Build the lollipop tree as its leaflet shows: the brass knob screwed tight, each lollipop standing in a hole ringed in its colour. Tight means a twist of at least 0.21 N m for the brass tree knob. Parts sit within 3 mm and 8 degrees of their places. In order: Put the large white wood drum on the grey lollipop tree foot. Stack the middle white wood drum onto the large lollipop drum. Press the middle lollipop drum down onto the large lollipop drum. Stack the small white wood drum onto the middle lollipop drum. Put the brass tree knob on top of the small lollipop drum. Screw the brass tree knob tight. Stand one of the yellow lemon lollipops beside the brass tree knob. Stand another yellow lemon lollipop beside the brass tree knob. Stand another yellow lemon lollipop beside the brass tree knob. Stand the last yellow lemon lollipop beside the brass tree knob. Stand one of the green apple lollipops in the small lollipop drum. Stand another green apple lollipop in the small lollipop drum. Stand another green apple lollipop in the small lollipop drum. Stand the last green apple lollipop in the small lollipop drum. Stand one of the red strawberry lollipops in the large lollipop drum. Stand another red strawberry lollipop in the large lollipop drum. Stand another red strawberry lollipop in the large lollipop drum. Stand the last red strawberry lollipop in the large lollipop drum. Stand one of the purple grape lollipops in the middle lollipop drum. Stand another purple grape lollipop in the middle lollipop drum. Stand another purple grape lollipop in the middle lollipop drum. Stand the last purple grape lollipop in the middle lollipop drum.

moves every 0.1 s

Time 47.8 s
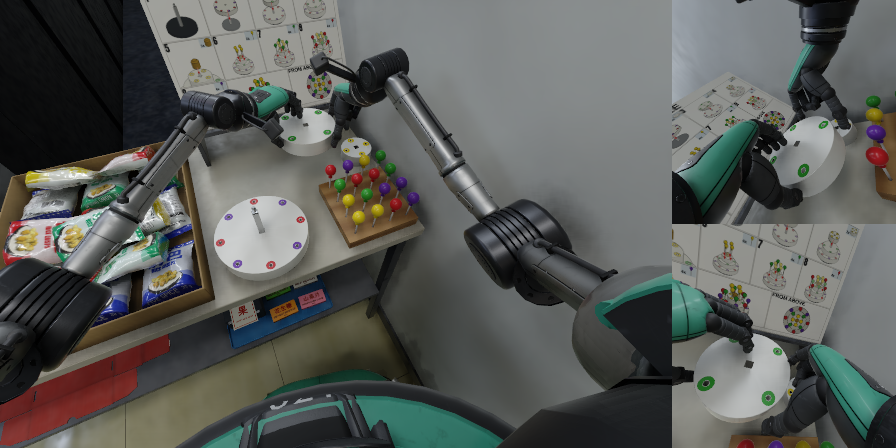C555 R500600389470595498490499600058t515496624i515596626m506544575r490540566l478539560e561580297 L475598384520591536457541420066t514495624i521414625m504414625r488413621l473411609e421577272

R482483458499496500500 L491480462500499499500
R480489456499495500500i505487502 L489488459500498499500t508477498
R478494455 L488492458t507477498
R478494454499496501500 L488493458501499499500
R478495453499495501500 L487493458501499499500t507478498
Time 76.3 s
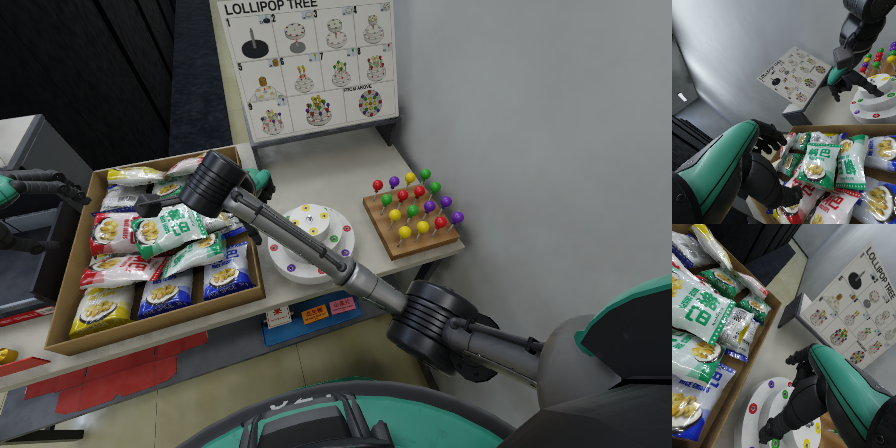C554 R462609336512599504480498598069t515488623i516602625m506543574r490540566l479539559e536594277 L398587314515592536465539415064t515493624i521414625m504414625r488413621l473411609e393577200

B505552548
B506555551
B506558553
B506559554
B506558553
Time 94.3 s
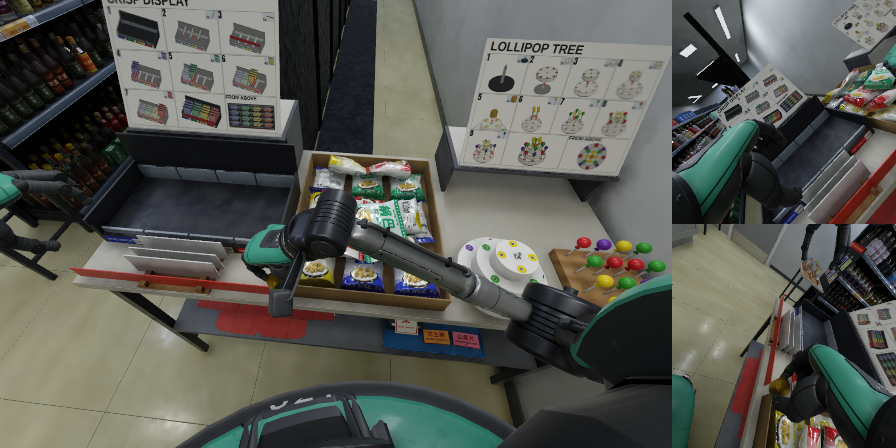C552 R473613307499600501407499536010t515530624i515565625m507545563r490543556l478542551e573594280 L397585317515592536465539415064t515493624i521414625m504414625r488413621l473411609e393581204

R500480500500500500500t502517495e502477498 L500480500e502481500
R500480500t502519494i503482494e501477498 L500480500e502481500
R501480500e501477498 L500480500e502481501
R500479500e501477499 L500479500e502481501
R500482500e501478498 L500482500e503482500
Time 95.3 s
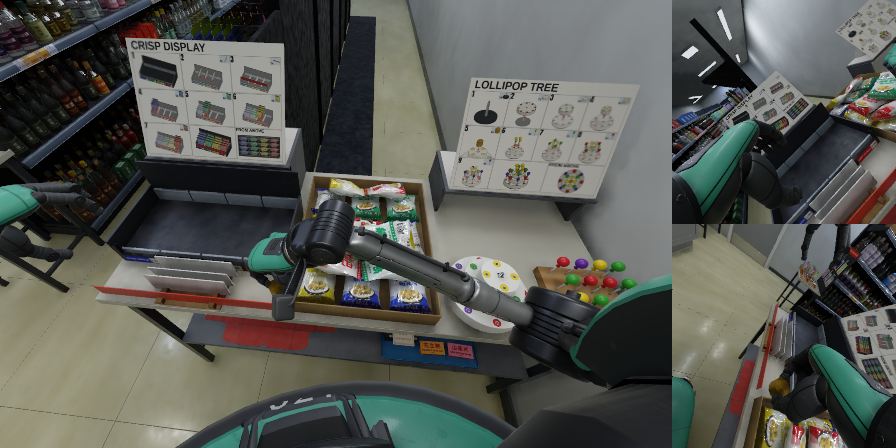C551 R473617310499600501407499536010t515530624i516565625m507545563r490543556l478542551e574594281 L397589319515592536465539415064t515493624i521414625m504414625r488413621l473411609e394584207

hold
B500499500
B498495496
B494486491
B490477485
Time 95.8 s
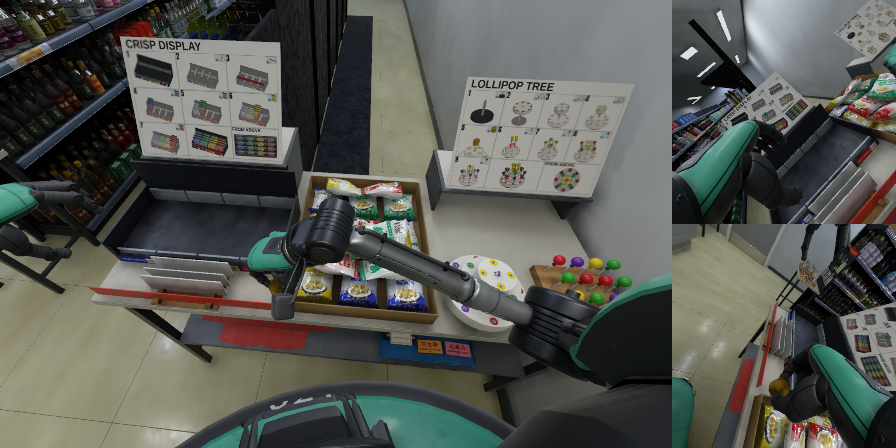C551 R473617310500600501407500536010t515530624i516565625m507545563r490543556l478542551e575594281 L397589319515592536465539415064t515493624i521414625m504414625r488413621l473411609e396584206

B487470481
B485464476
B483458473
B481456471
B481455471
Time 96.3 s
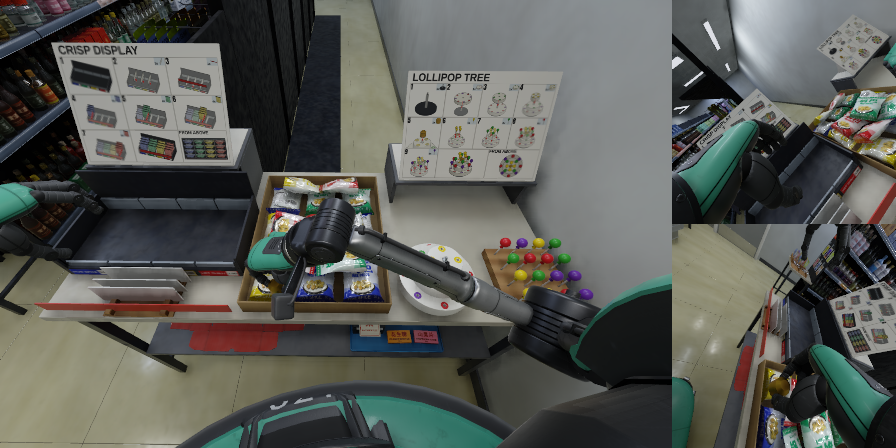C551 R473617310499600501407499536010t515530624i516565625m507545563r490543556l478542551e574594281 L397589319515592536465539415064t515493624i521414625m504414625r488413621l473411609e394584206

B482456472
B483459473
B484464476
B487470480
B491477486
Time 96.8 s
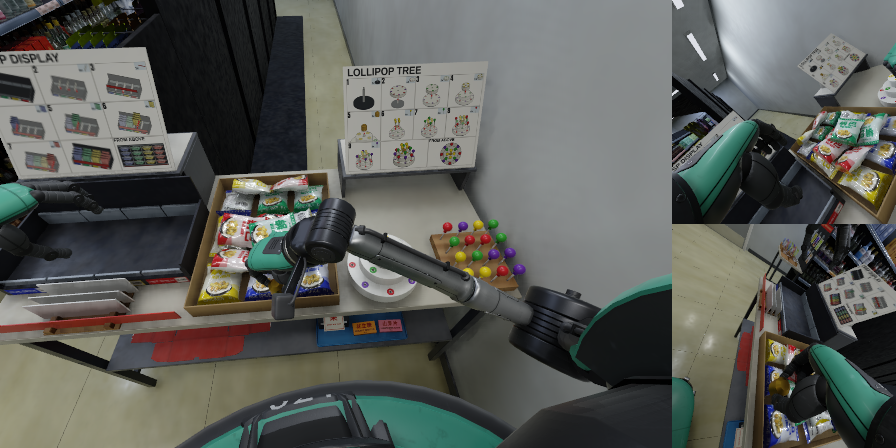C551 R472616310499600501407499536010t515530624i516565625m507545563r490543556l478542551e572594281 L396588319515592536465539415064t515493624i521414625m504414625r488413621l473411609e393584207

B495486491
hold
hold
hold
hold
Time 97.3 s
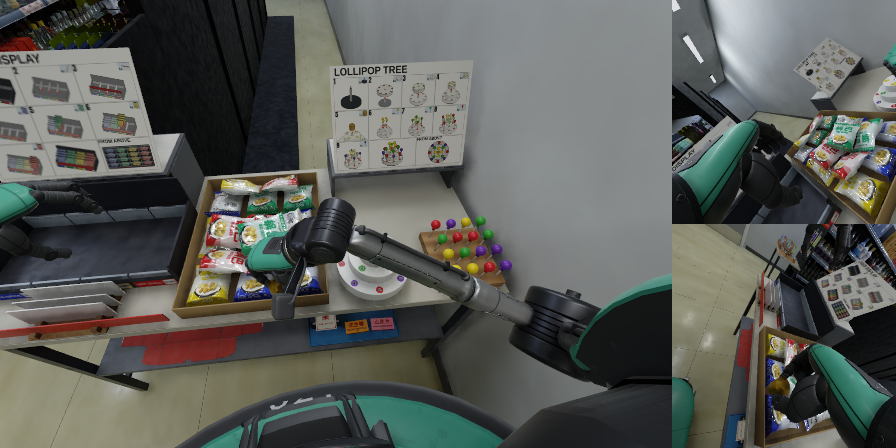C551 R473617310499600501407499536010t515530624i516565625m507545563r490543556l478542551e574594281 L397589319515592536465539415064t515493624i521414625m504414625r488413621l473411609e395584206

R502499499
hold
hold
hold
hold
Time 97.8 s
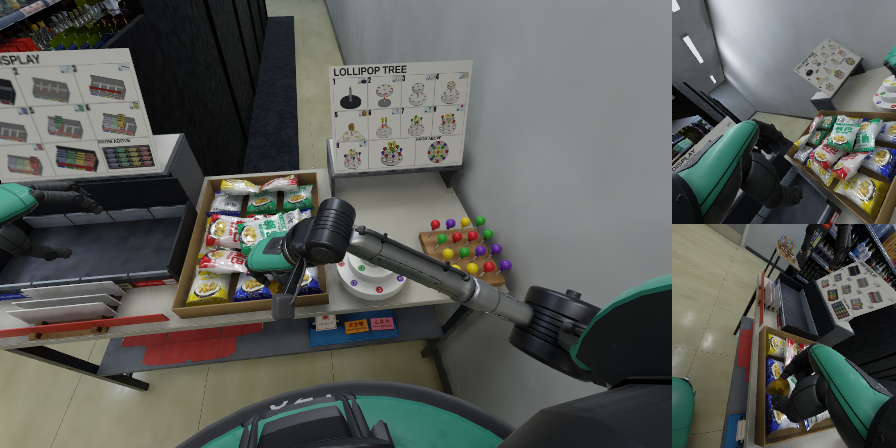C551 R473617310499600501407499536010t515530624i516565625m507545563r490543556l478542551e573594281 L396589319515592536465539415064t515493624i521414625m504414625r488413621l473411609e394584207

hold
R508502506 L506504499501500500500
R517505513 L513509499501501499500
R526509520500501500500 L517512499502501499500
R532511526 L519514499502501499500
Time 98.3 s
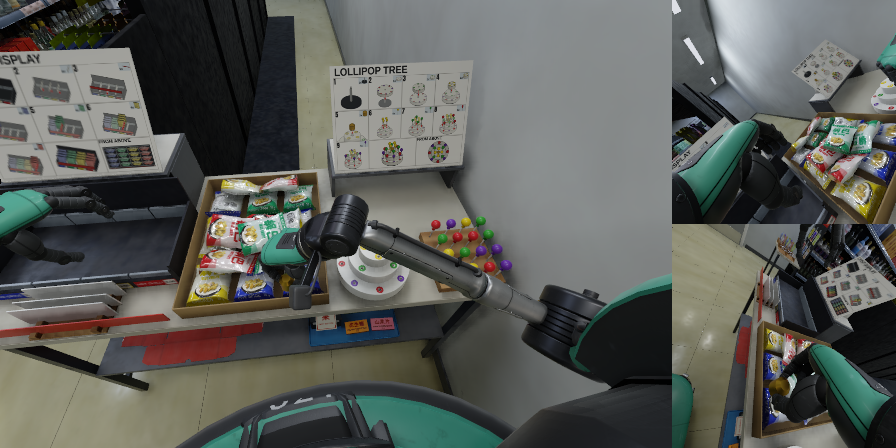C551 R479619315499600501407499537010t515530624i516565625m507545563r490543556l478542551e579592280 L401592319516591537465541416064t515493624i521414625m504414625r488413621l473411609e397586205

R536513529500501500500 L521517499503502499500
R538513530500501500500 L524519499503502499500
R539514531500502500500 L526521499503502499500
R539513531 L527522498503502498500
R539513531500501500500 L528521498503502498500
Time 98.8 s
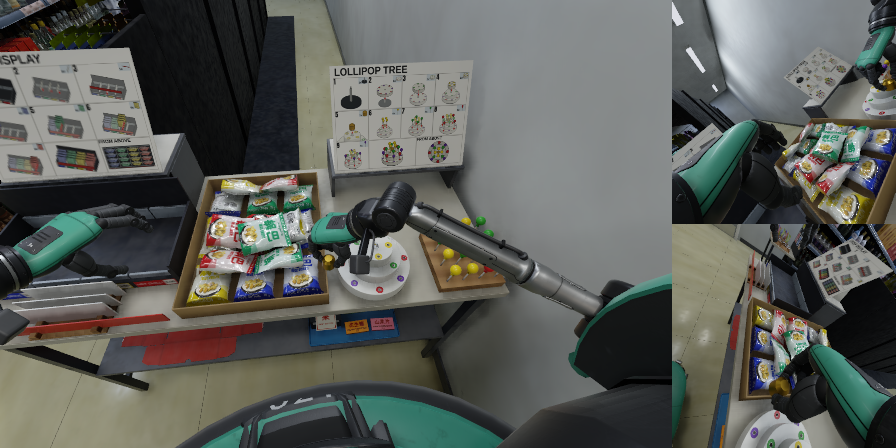C551 R499626330499600501408499539010t515530624i516565625m507545563r490543556l478542551e593585278 L413602319520589542463546419064t515493624i521414625m504414625r488413621l473411609e405591201

R539514531500501500500 L528522498503502499500
R539514531 L528522499503502499500
R538514531500501500500 L527522499503502498500
R535512529500502500500 L526521499503502498500
R532511526 L526521498503502498500
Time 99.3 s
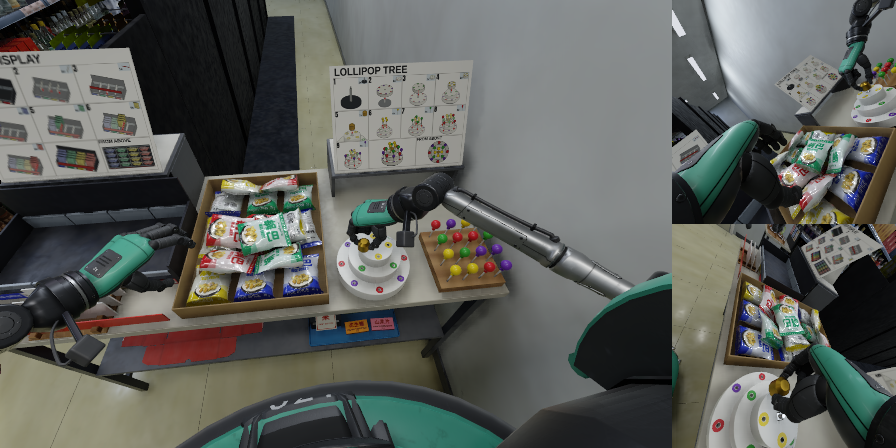C551 R519633346499600501409499541010t515530624i516565625m507545563r490543556l478542551e599580278 L428613318523586546462551423064t515493624i521414625m504414625r488413621l473411609e414595197

R524509519 L525520498503502499500
R516508512 L524519498503502499500
R507505505 L522517499503502499500
L519515499503501498500
L510509499
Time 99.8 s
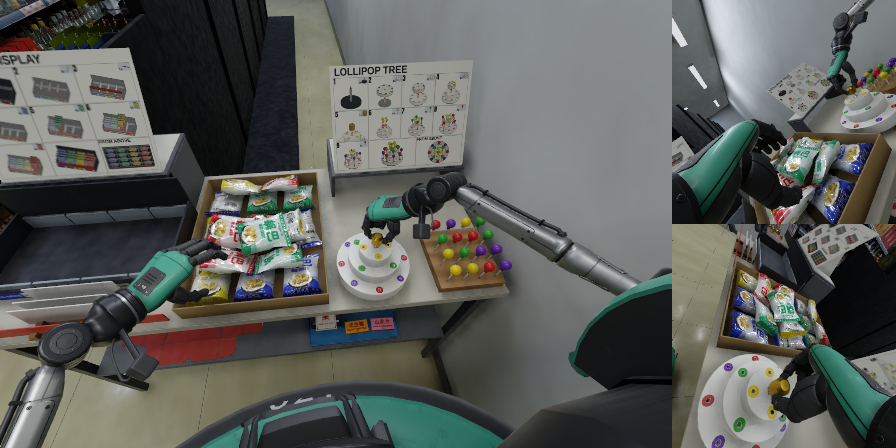C551 R526637352499600501409499541010t515530624i516565625m507545563r490543556l478542551e600579278 L440623317527583549461556427064t515493624i521414625m504414625r488413621l473411609e421597194

L503503499
R500500500
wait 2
R500500500
R500502499
R500504499
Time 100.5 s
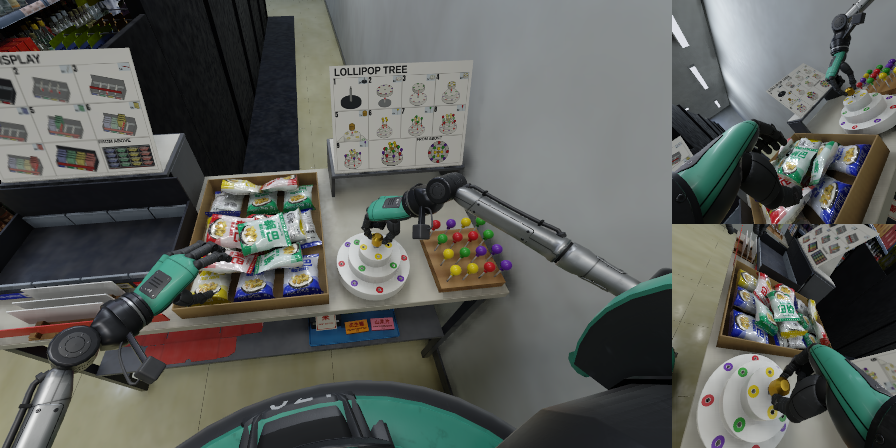C551 R526637352499600501409499541010t515530624i516565625m507545563r490543556l478542551e600579278 L441624317527582550461557428064t515493624i521414625m504414625r488413621l473411609e422597194

R500505499t503520493
R500505500
R500504500500503500500
R499502500500521500500e497514484
R498500500500540500500e488529468
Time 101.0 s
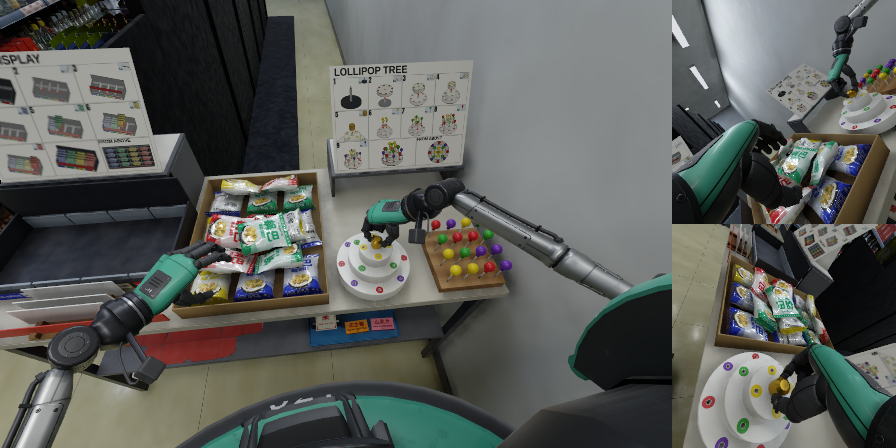C551 R526640352500600500414499551010t516529624i516564625m507545563r490543556l478542551e599582276 L441624317527582550461557428064t515493624i521414625m504414625r488413621l473411609e422597194

R499500499500552500500
R499499500500553500500t502517495i502485495e471533469
R499498500501536499500t502506499i501494499
R499497500501515499500t501500500i500501500
R499497498t502499500i500501500
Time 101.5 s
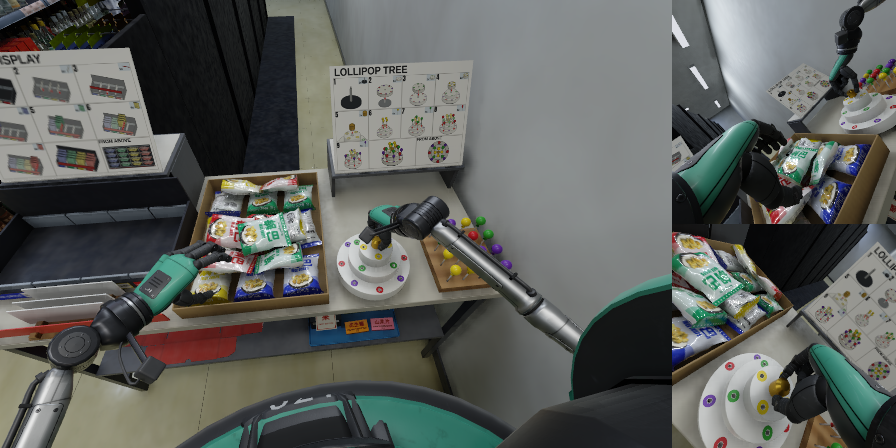C551 R526640352499600501466499594012t514528624i516565625m507545563r490543556l478542551e589595263 L441624317527582550461557428064t515493624i521414625m504414625r488413621l473411609e422597194

R501497496t502499500i500502500
R508498495t501498500i500502500
R514499493t500494500i500503500m500500501r500500501l500500501
R516500490t500489500i500509499m500499505r500500503l501498503
R514500485t500489500i500508499m500500506r500499504l501497504
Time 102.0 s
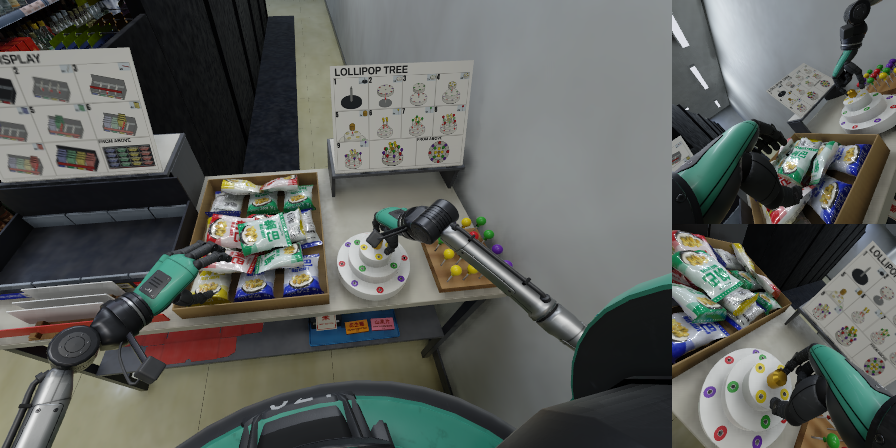C551 R530639349499600501466499594024t515522624i516578626m507544564r490542557l478542552e593593260 L441624317527582550461557428064t515493624i521414625m504414625r488413621l473411609e422597194

R509500482500499500500i500505499m500500506r500498507l500499503
R503500482500496500500m500500506r500499504l500499502
R497500484499495500500i500495500m500499505r499500504l500500502
R491500486499494500500i502490501r500500502
R485500489499493500500i504487501r500499503l500500502
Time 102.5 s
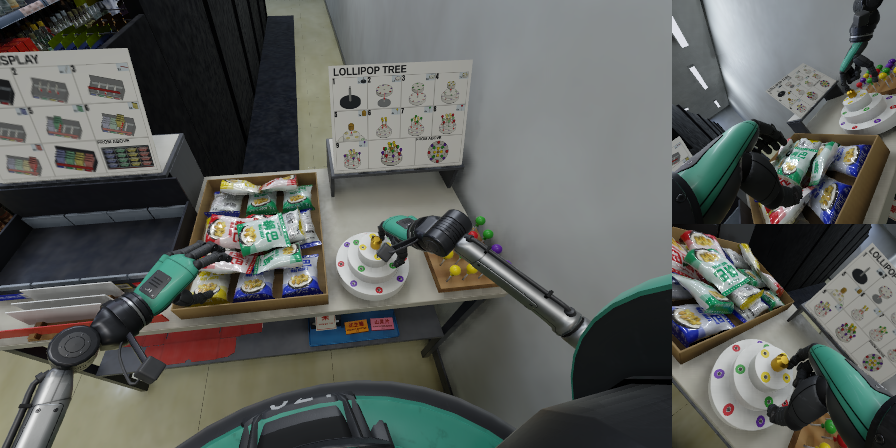C551 R532639343500600502462499592039t515514624i512592624m507544573r490541564l478540556e597591255 L441624317527582550461557427064t515493624i521414625m504414625r488413621l473411609e421597193

R481500492499492501500i504484501m500500501r500500502
R480501496499492501500i505481501r500500502l500500502
R482503500499491500500i505482501
R485505503498491500500i505483500
R491505506498491500500i506482500l501500501
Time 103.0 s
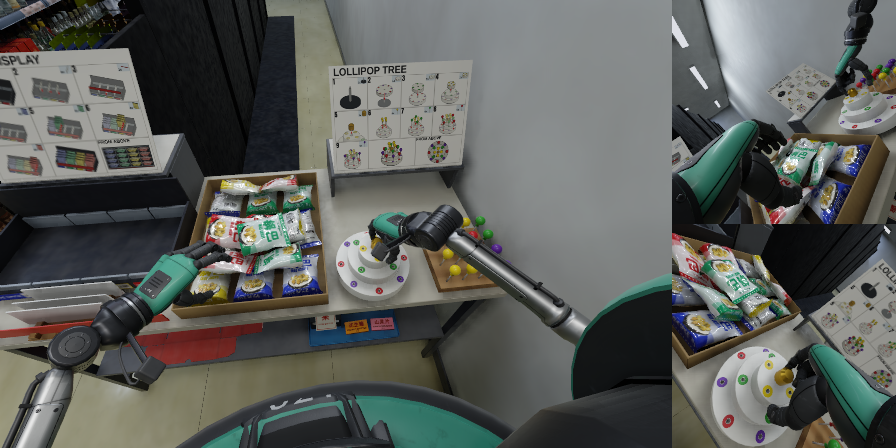C551 R527639345499600502453498588036t515514624i515587625m507544574r490541566l478539559e595591259 L441624317527582550461557427064t515493624i521414625m504414625r488413621l473411609e421597194

R503501509499493499500i503481499
R512500510500494500500
R517500507500494500500i499495499
R520502504500495500500i498497500
R520503499499496499500i497495500
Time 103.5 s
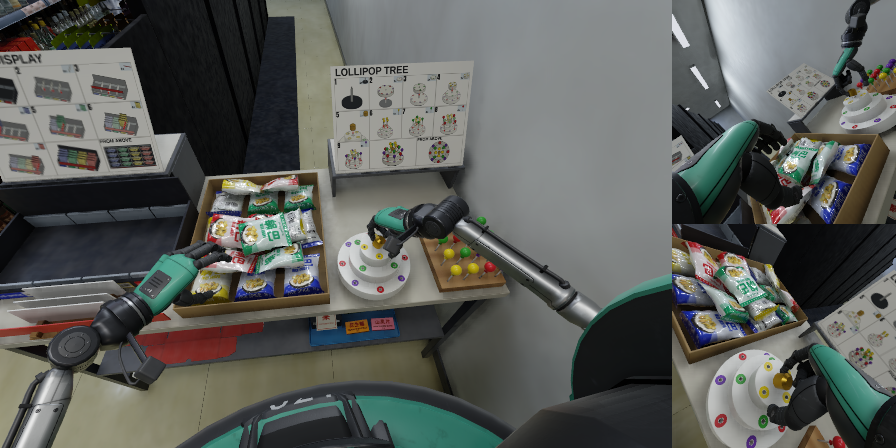C551 R530638348498600502443498582032t515514624i520579626m507544574r490541567l479539559e599588264 L441624317527582550461557428064t515493624i521414625m504414625r488413621l473411609e422597194

R520504495499496498500i496493499
R517505492499496498500i495490499
R514505491499496498500i494485499
R509505490499496498500i495480499
R503505490499497498500i496475498
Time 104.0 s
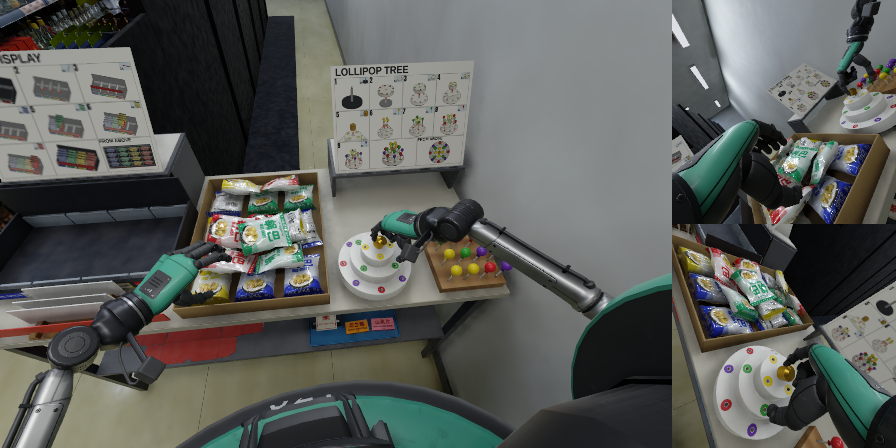C551 R533638344498600502435497576039t515514624i517594625m507544574r490541567l479539559e605584261 L441624317527582550461557428064t515493624i521414625m504414625r488413621l473411609e422597194

R498505493499497499500i498471498
R495505496498496499500i500469498
R495504501498495499500i502470497
R496504506499495498500i502475497
R497501512500495499500i500497499
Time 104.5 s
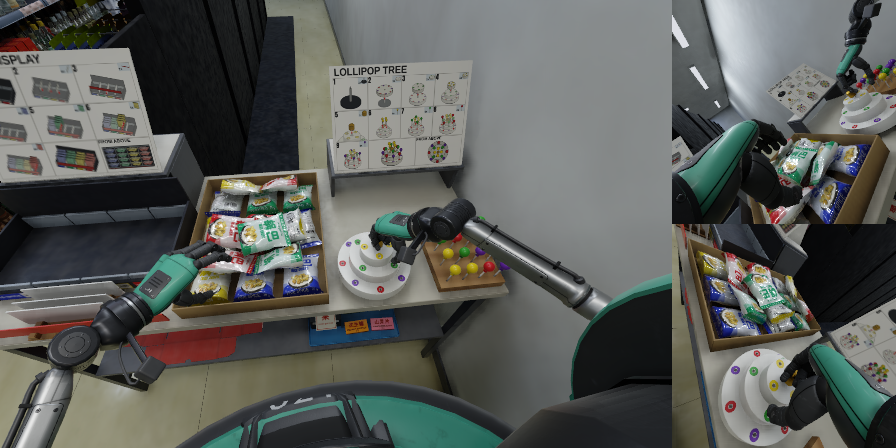C551 R529639345499600501428499570023t515514624i516562622m507543574r490541567l479539559e602585265 L441624317527582550461557428064t515493624i521414625m504414625r488413621l473411609e422597194

R500500515500495500500i499513502
R506499517500496500500i498521504
R511499518501496500500i497527505
R517500516501496500500i496525503
R521501514501496499500i496528502
